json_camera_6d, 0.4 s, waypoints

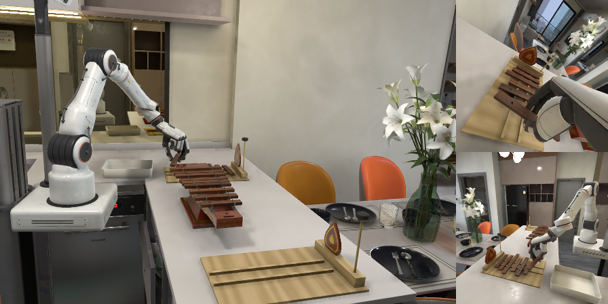R -263 30 1895, -2 97 25, 100 1 3, 19, tips 21 47 176, 33 88 178, 9 88 177, -14 58 82, -31 58 74. Base. Camera 589, 5 -97 -24
{"arm": {"position": [-0.263, 0.030, 1.895], "rotation": [-0.024, -0.251, 0.968, 1.000, 0.011, 0.028], "gripper": 0.019, "thumb": [0.021, 0.047, 0.176], "index": [0.033, 0.088, 0.178], "middle": [0.009, 0.088, 0.177], "ring": [-0.014, 0.058, 0.082], "little": [-0.031, 0.058, 0.074]}, "base": [0.000, 0.000, 0.000]}

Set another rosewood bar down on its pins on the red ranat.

{"arm": {"position": [-0.242, -0.012, 1.843], "rotation": [0.276, -0.217, 0.936, 0.961, 0.085, -0.264], "gripper": 0.004, "thumb": [0.024, 0.071, 0.167], "index": [0.031, 0.075, 0.174], "middle": [0.008, 0.076, 0.172], "ring": [-0.015, 0.060, 0.080], "little": [-0.031, 0.060, 0.073]}, "base": [0.000, 0.000, 0.000]}
